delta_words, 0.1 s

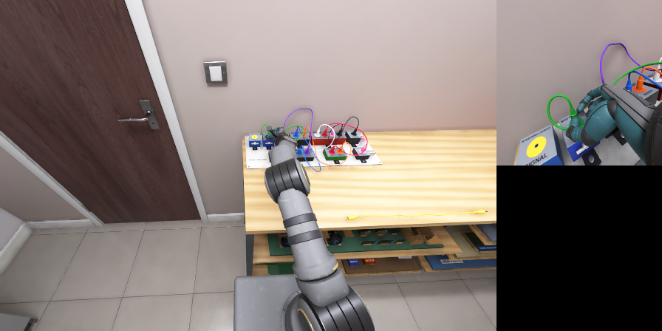R 100 583 747, -60 55 58, 69 -1 72, 6, tips 15 26 90, 16 50 91, 6 37 57. Base. Camera 644, 0 73 68, 100 0 0

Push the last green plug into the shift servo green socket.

R right 17 up 46 near 17 tipaway 0 open 21t498488501i498516500m500499504 B500500500
